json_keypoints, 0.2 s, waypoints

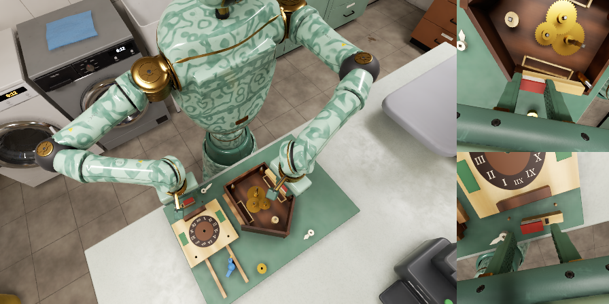R 327 -329 79, 0 1 -100, -8 -100 -1, 51. L 474 -52 117, 0 0 -100, -100 -8 0, 34. Base. Camera 616 -284 808, -43 19 -88, 52 85 -7
{"right": {"points": [327.5, -329.5, 198.7, 330.2, -293.2, 78.9, 324.6, -364.3, 78.5]}, "left": {"points": [474.6, -52.2, 237.4, 447.5, -54.3, 117.4, 501.1, -49.7, 117.3]}, "base": [0.0, 0.0, 0.000]}

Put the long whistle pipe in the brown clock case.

{"right": {"points": [327.5, -329.2, 198.7, 330.1, -293.0, 78.9, 324.6, -364.1, 78.5]}, "left": {"points": [474.7, -53.9, 229.6, 452.6, -54.2, 109.6, 496.4, -53.7, 109.5]}, "base": [0.2, 0.2, 0.000]}
